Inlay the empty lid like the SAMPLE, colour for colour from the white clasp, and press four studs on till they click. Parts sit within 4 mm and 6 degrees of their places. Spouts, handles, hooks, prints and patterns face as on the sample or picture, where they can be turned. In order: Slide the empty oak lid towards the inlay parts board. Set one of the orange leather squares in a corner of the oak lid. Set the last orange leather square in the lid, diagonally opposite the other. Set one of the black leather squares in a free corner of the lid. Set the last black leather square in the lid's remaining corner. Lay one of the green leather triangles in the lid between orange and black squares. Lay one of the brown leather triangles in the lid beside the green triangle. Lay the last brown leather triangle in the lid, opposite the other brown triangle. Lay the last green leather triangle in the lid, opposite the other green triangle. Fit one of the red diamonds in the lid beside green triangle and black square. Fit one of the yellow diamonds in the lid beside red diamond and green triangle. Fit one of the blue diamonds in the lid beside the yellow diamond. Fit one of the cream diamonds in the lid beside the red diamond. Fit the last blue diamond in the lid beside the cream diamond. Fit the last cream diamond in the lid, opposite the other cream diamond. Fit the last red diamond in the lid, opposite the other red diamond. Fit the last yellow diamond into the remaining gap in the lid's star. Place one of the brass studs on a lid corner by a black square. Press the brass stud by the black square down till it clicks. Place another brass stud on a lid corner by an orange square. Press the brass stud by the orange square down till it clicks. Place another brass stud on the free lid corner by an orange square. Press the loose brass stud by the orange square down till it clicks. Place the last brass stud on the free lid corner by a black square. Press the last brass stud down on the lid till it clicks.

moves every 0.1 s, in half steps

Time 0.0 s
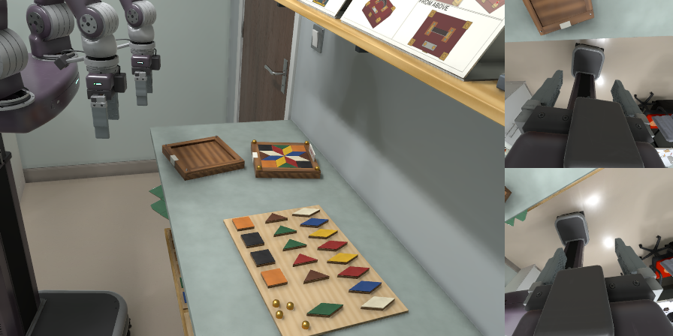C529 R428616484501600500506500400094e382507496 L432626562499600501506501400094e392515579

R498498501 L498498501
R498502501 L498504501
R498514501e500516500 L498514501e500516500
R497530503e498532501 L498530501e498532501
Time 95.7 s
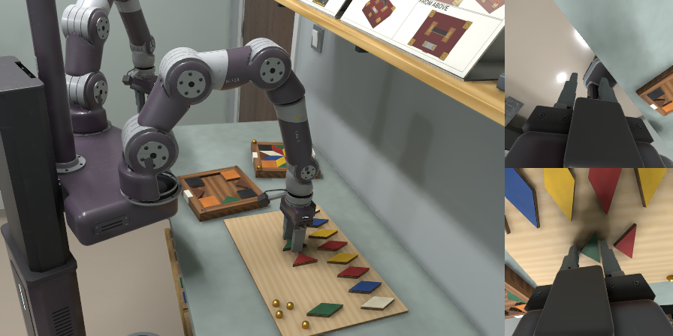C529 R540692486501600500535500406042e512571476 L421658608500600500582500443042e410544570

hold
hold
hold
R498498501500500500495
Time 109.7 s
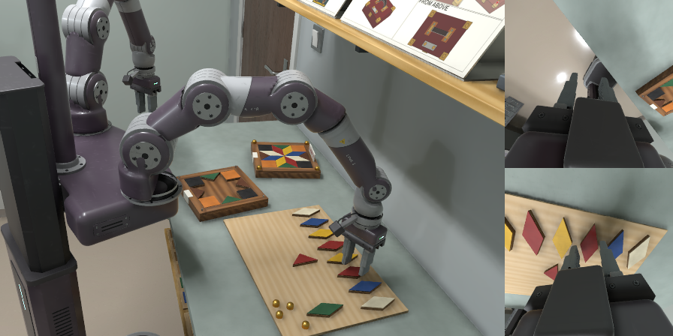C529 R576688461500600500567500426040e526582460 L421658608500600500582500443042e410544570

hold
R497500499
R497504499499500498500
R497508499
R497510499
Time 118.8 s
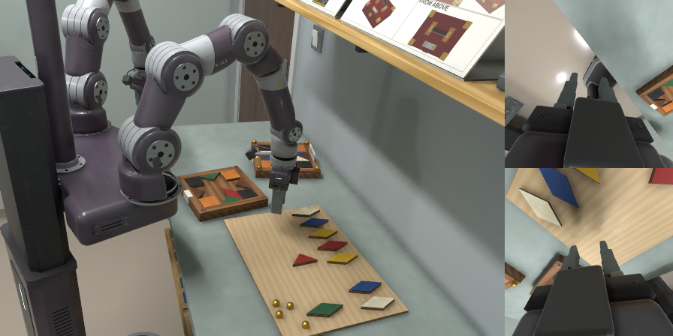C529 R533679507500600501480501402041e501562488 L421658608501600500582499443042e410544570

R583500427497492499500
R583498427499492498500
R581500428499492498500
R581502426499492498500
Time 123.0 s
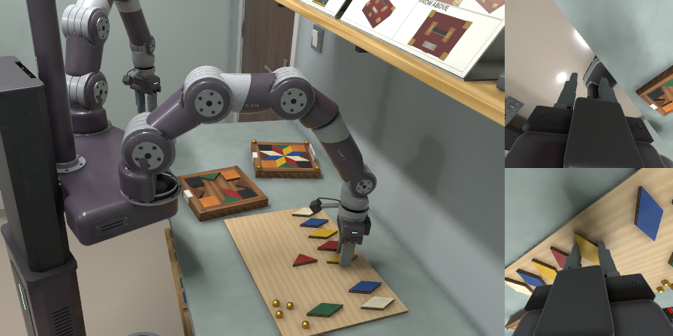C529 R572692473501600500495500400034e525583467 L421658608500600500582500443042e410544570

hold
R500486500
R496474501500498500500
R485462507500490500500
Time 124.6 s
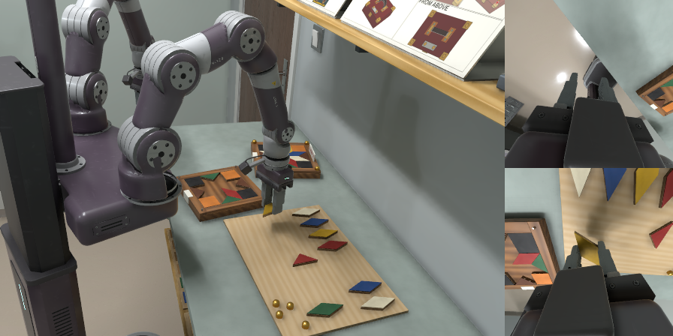C529 R527679507502600500560499420034e498561488 L421658608500600500582500443042e410544570

R408500565501464502500
R408500565501464502500
R408500565503464501500
R411500562501464502500
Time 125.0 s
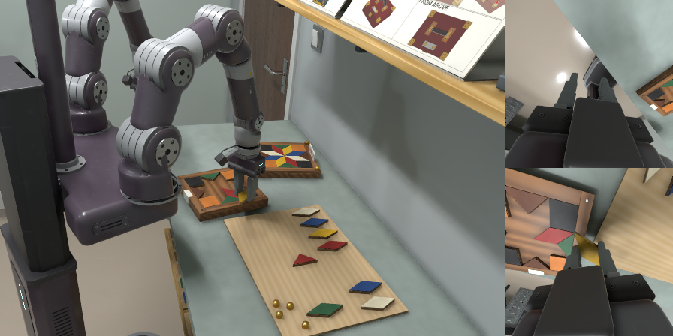C529 R506679523502600500581498441034e487559497 L421658608500600500582500443042e410544570

R416500558501464502500
R430506549501464504500
R444514540501466504500
R462518525501470502500
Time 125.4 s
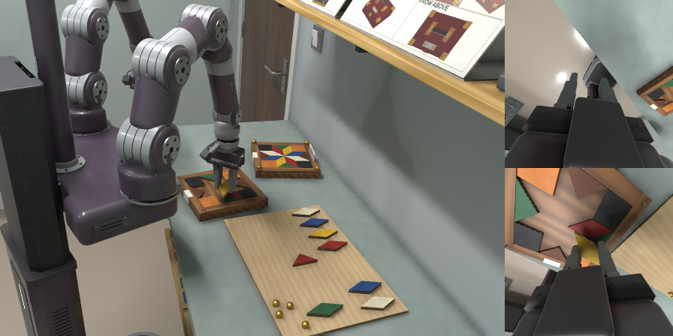C529 R492681533501600500593499462034e479561504 L421658609500600500582500443042e410544570

R477518514503476501500
R491516505
R498512501
R499506498500500500500
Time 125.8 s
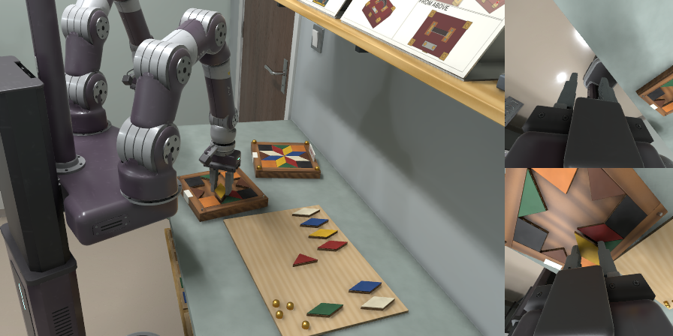C529 R491685534500600501595500470034e478564507 L421658608501600500582500443042e410544570

hold
hold
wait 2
R501498496
R503498495
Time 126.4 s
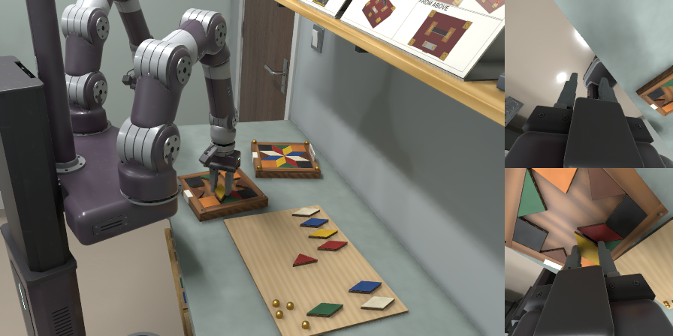C529 R491685534500600500595500470034e478564507 L421658608501600500582499443042e410544570

hold
hold
hold
R499502498
R497506499
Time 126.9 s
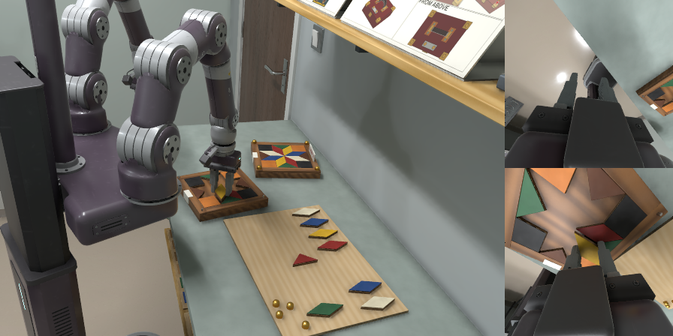C529 R491685534500600500595500470034e478564507 L421658608501600500582500443042e410544570

R497508499
R499508498
R499506498
R499506496
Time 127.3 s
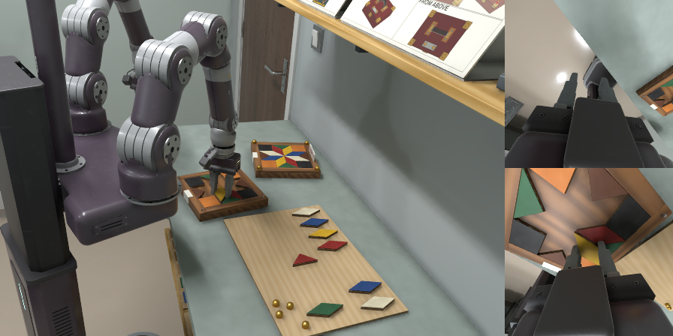C529 R491687534500600500595500470034e479565508 L421658608501600500582500443042e410544570

hold
R501500496
hold
hold
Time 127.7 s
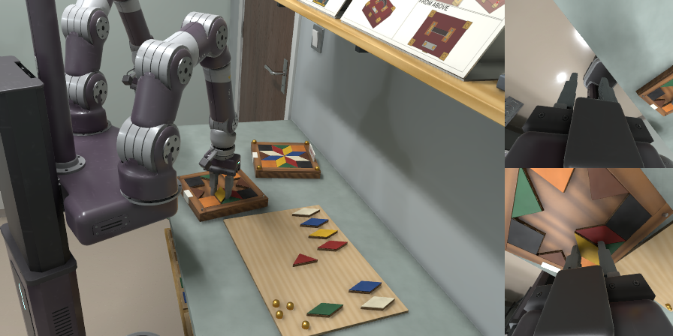C529 R491687534500600500595500470034e479566508 L421658608501600500582500443042e410544570

R501498497500500500510
R501498497500500500503
hold
hold
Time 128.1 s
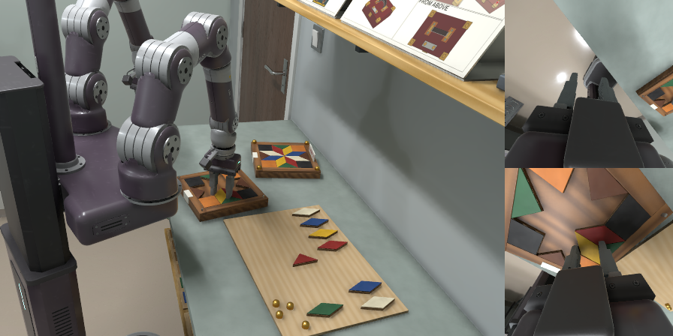C529 R491687534500600500595500470037e479566508 L421658608501600500582500443042e410544570

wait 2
R499490498
R501478496
R511466488502502499500
R521462476500506500504
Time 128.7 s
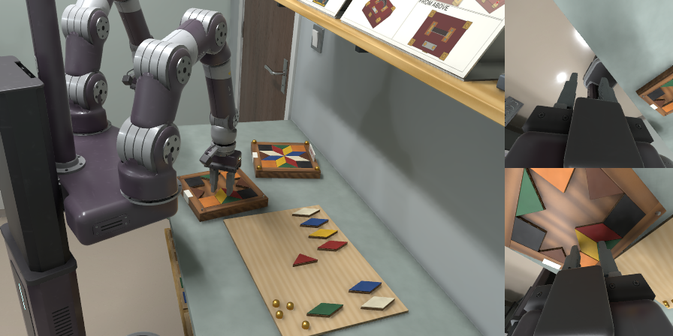C529 R492683533501600501595500469037e479563505 L421658609501600500582499443042e410544570

R539472459500510500500
R555484445500512500500
R569494435500512500500
R577498428500512500500
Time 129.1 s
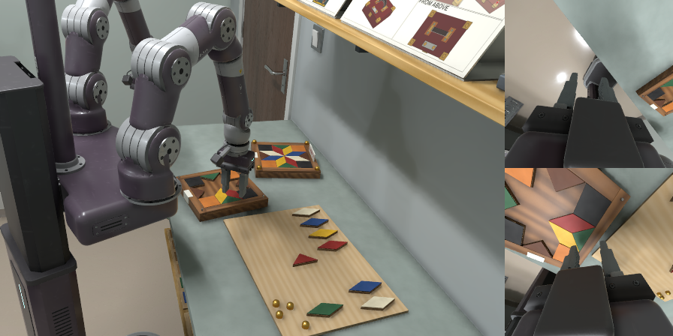C529 R502679523500600501593500462041e485559498 L421658608501600500582499443042e410544570

R582500424499512498500
R581500422497512499500
R581500420497512499500
R581498422499512498500
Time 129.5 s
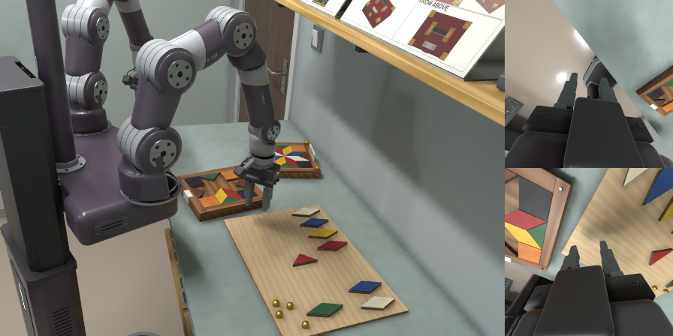C529 R519679507500600501589500454041e495559488 L421658608501600500582499443042e410544570

R582498424499512498500
R582500424497512499500
R581500422497510499500
R581498422499510498500
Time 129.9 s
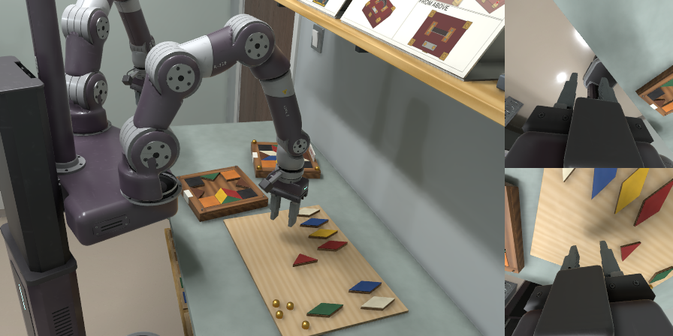C529 R536679492500600501585501447041e504561478 L421658608501600500582499443042e410544570

R582498424499512498500
R582500424497512499500
R582500424497512499500
R584500423499512498500
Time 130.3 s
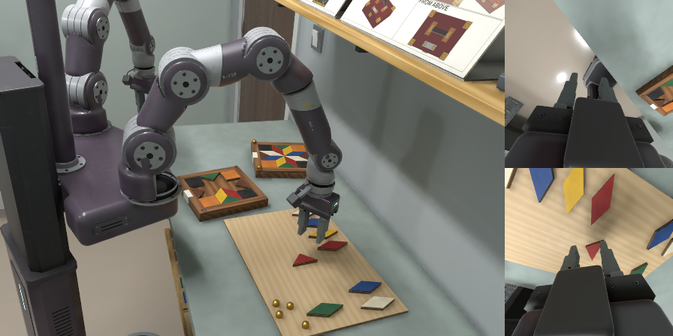C529 R553679476500600501580500440041e513565468 L421658608501600500582499443042e410544570

R584502423499512498500
R582506424497512499500
R580514424497512499500
R576518430499512496500
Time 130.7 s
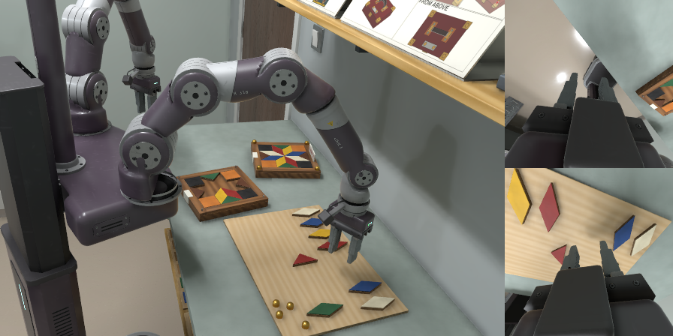C529 R569681460500600500575500434041e521573459 L421658608501600500582500443042e410544570

R562520441499512496500
R548520454499510498500
R531522468497510499500
R519520481497508499500
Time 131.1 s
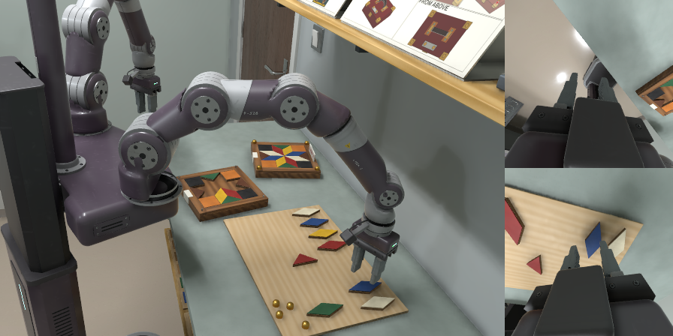C529 R580685450500600500569500428041e527582453 L421658608500600500582500443042e410544570

R508516493499504498500
R502510499
hold
hold
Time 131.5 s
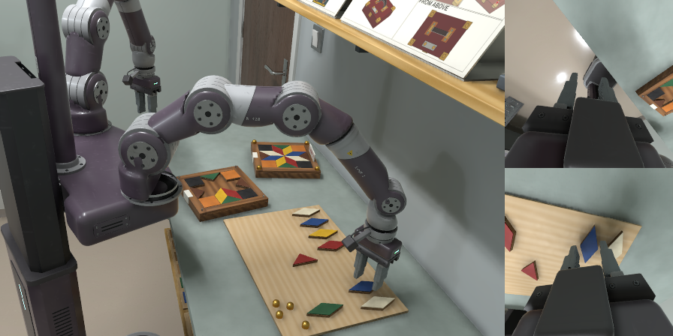C529 R581688449501600500568499427041e528585453 L421658608500600500582500443042e410544570

hold
hold
hold
R496498501
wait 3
R500500500
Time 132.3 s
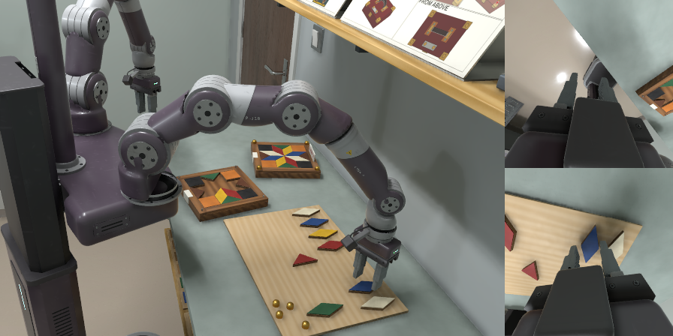C529 R581688449501600500568499427041e528585453 L421658608500600500582500443042e410544570

R498504501500502500500
R497508499
R497510499500502500500
R497510499
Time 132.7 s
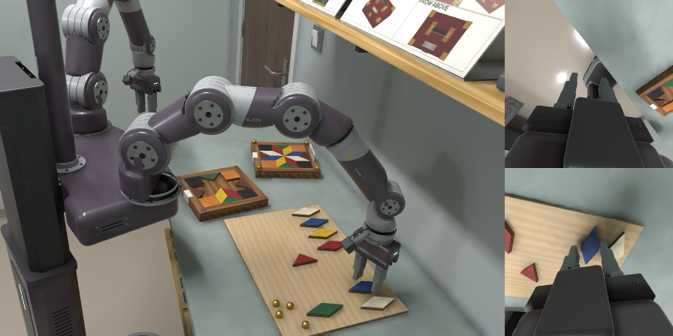C529 R581690449501600500567499426041e528586453 L421658608500600500582500443042e410544570

R498510501
R498508501
R497506499
R497502499
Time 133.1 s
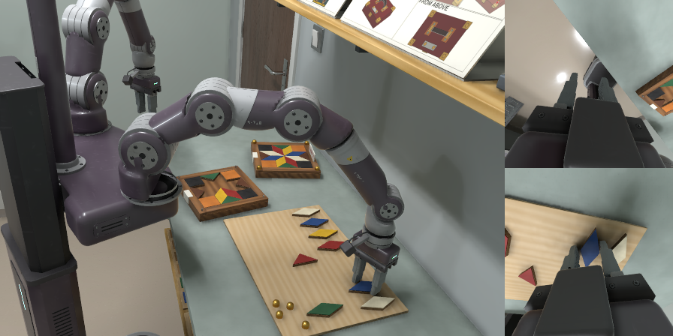C529 R581692449501600500567499426041e529588453 L421658608500600500582500443042e410544570

hold
R498498501500500500489
hold
hold
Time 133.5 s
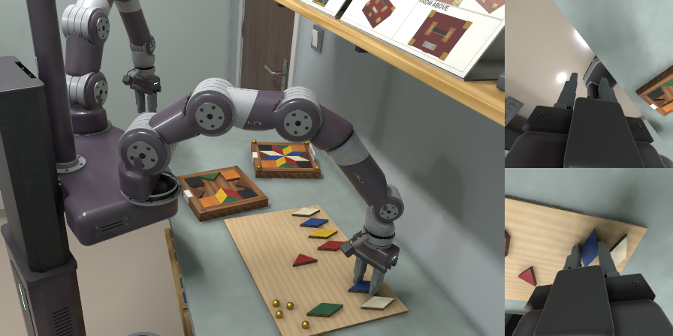C529 R581692449501600500567499426034e529588453 L421658608500600500582500443042e410544570

hold
hold
R497498499500500500495
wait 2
R498486501
R496474501
R486462509500496500500
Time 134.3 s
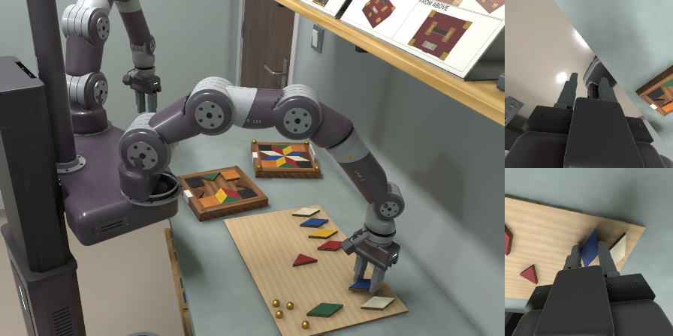C529 R581690449501600500567499426034e528586453 L422658608500600500582500443042e410544570

R474458522500494500500
R454454539500490500500
R436458553500488500500
R421468567500488500500
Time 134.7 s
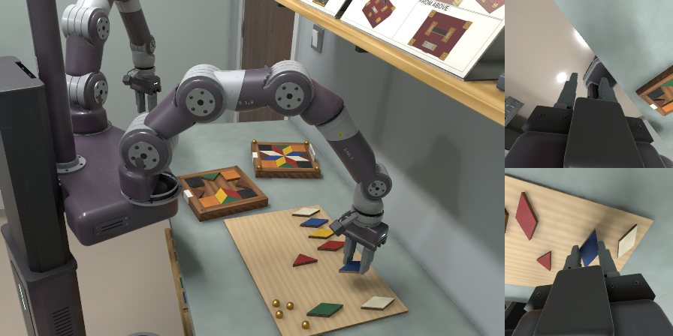C529 R573681457502600499572498430034e522575457 L421658608500600500582500443042e410544570

R411482574501490502500
R407492576501490502500
R406498578501488502500
R406500578501488502500
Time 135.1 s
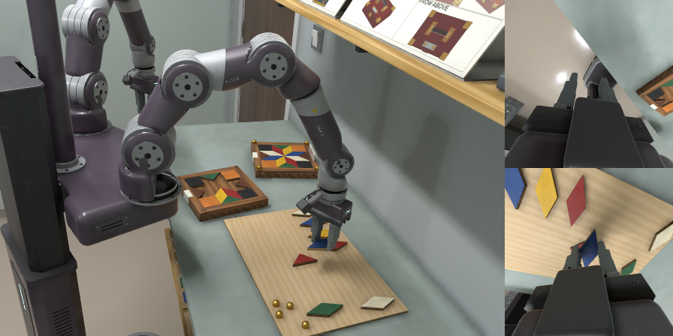C529 R555679473502600499577498436034e513565467 L421658608500600500582500443042e410544570

R408500578501488502500
R407498576503488503500
R408498578503488503500
R408500578501488502500
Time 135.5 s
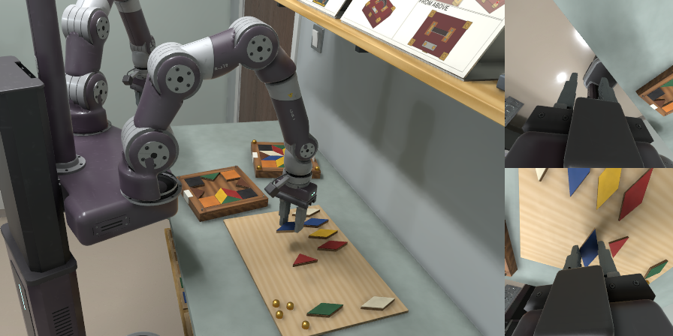C529 R536679489501600500582499443034e504560477 L421658608500600500582500443042e410544570

R410500577501488502500
R408500578503488501500
R408500578503488501500
R410500577503488501500
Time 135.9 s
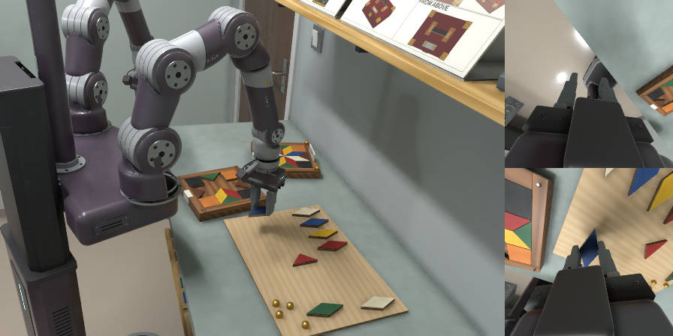C529 R518679506502600500587498450034e494558488 L421658608500600500582500443042e410544570

R409500575501490502500
R410498577501490502500
R410498577503488501500
R412500576503488503500
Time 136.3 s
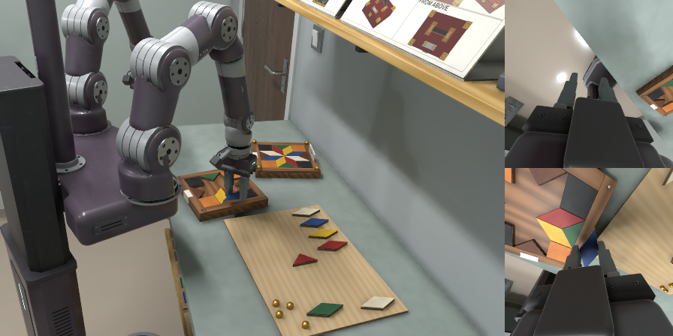C529 R500679522502600500590498457034e483558498 L421658608500600500582500443042e410544570

R416502571503488503500
R429506558501488502500
R444512546501488502500
R464518531501490502500
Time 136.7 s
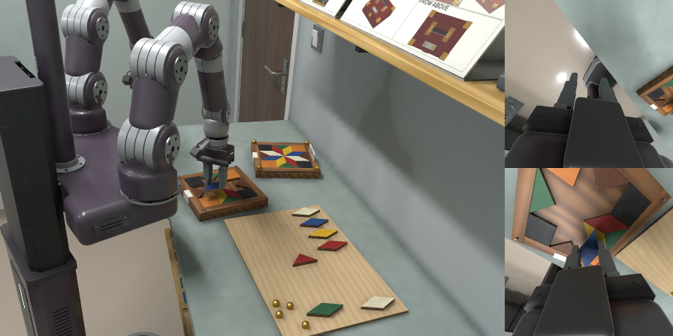C529 R485681535501600500594499465034e474561506 L421658609500600500582500443042e410544570

R480518517503492501500
R492516507
R496510501
R499504498
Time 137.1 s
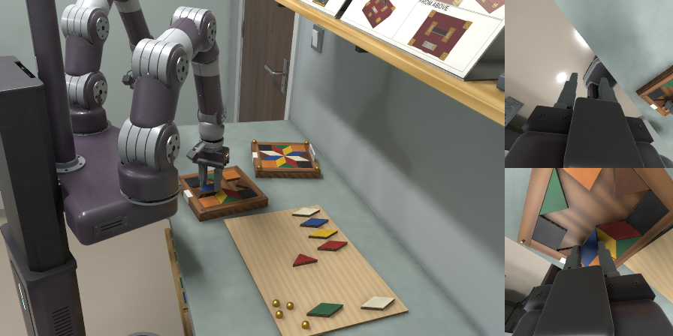C529 R482684538500600500595500468034e473563509 L421658608500600500582500443042e410544570

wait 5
R501500496
hold
hold
R499498496
hold
hold
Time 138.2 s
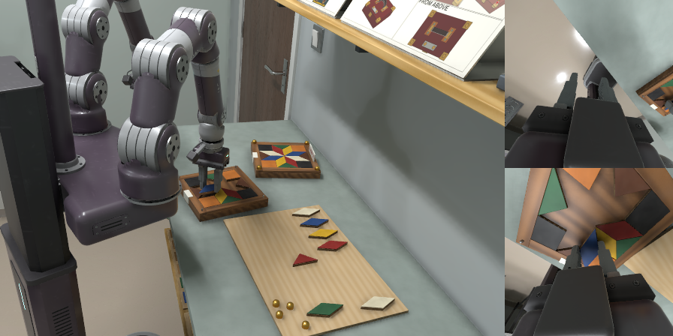C529 R482684537501600501595500468034e473564509 L421658609501600500582499443042e410544570

R501502496
R501508496
R501510496
R499508498
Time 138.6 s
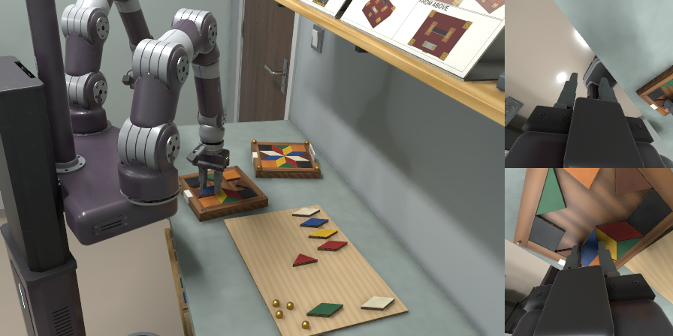C529 R482686537500600500595500468034e473565509 L421658609501600500582500443042e410544570

R499506498
R499504496
R498502494
R497500492
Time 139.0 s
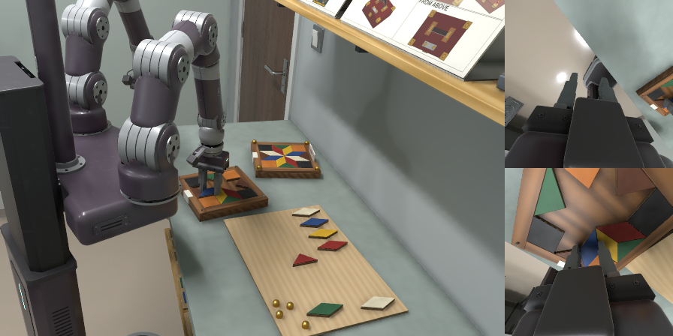C529 R482687537500600501595500468034e473566510 L421658609501600500582499443042e410544570

hold
R501498496500500500510
R501498497500500500503
hold
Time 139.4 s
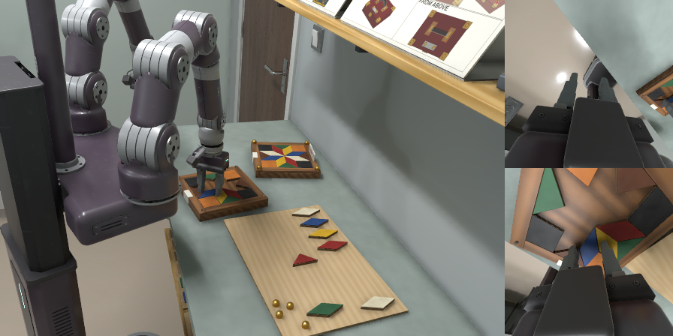C529 R482687537500600501595500468038e473565510 L421658608501600500582499443042e410544570

hold
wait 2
R499488496
R501478496
R510466486500502500500
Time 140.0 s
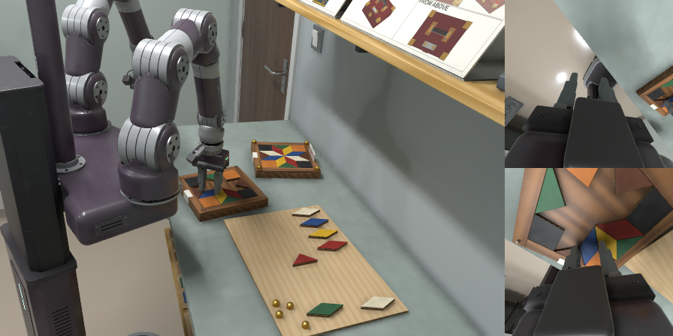C529 R482685537501600501595500468037e473564509 L421658609501600500582499443042e410544570

R523462475500506500506
R543470458500508500500
R559484442500510500500
R573496429500510500500e543494454 Le501500502
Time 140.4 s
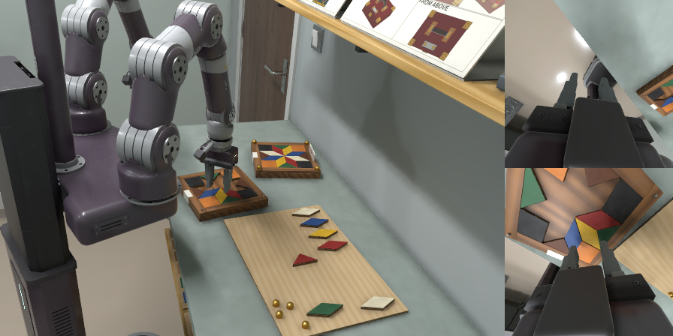C529 R490679529500600501593500463043e477558501 L421658608501600500582499443042e410544570

R581498420500510500500
R584498417499512498500
R584500417497512499500
R586500416497510499500
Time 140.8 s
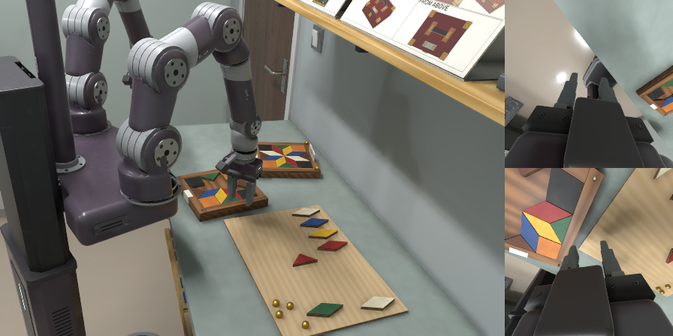C529 R505679515500600501590501457043e488558491 L421658608501600500582499443042e410544570

R586500416499510498500
R585500414499510498500
R585500414497510499500
R585500414497512499500
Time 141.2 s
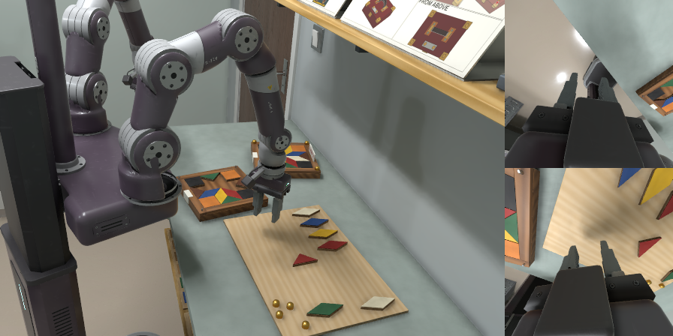C529 R525679495500600501586501450043e498559480 L421658608501600500582499443042e410544570

R586500416497512499500
R586498416499510498500
R586498416499510496500
R584498417497510497500
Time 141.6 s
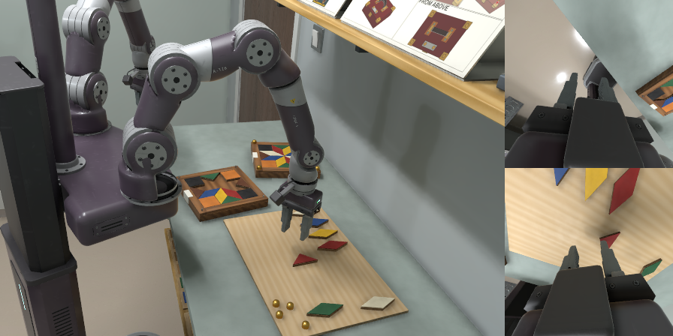C529 R542679478500600501582501443043e507562469 L421658608501600500582499443042e410544570

R586500416497510499500
R587500415497510499500
R587500415499512498500
R586502416499512498500
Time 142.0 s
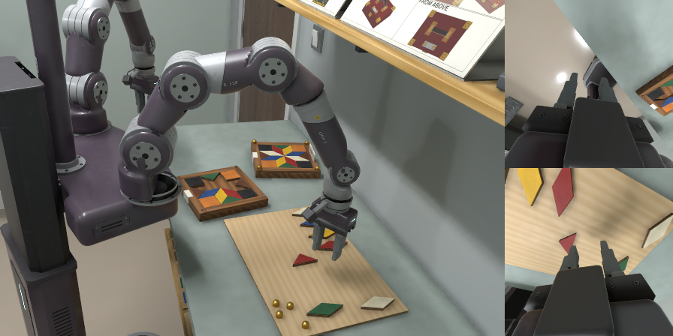C529 R560679461500600501578501437043e516568459 L421658608501600500582500443042e410544570

R586508416497510499500
R582514419497510499500
R577518423499510496500
R565520436499510496500
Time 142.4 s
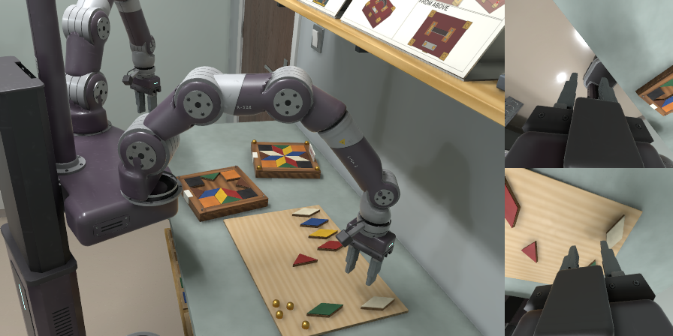C529 R577682444500600501573501431043e524579449 L421658608501600500582500443042e410544570

R550522449497510499500
R535522467497510499500
R521520480499508498500
R508514493
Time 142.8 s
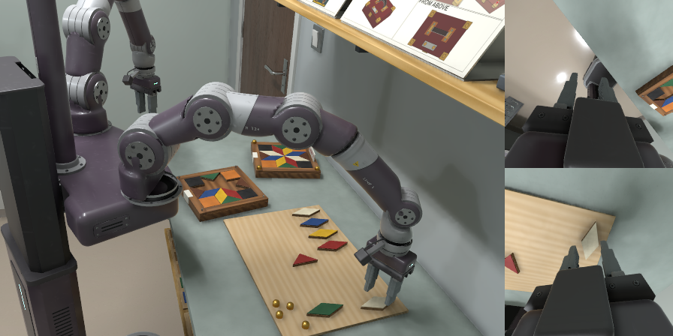C529 R585687436500600500568500427043e529589445 L422658608500600500582500443042e410544570

R501510497
hold
hold
hold
hold
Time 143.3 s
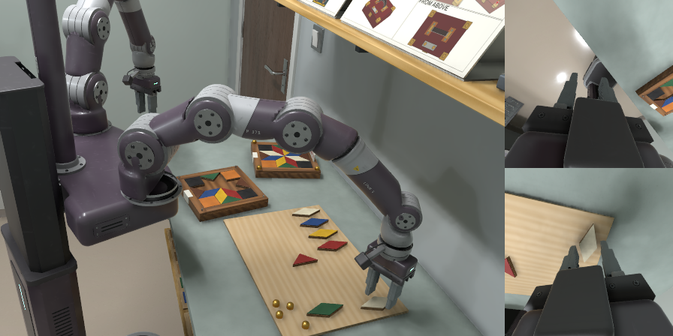C529 R585688436500600500568500426043e529590445 L421658608500600500582500443042e410544570

hold
R497496503
hold
R496498501
hold
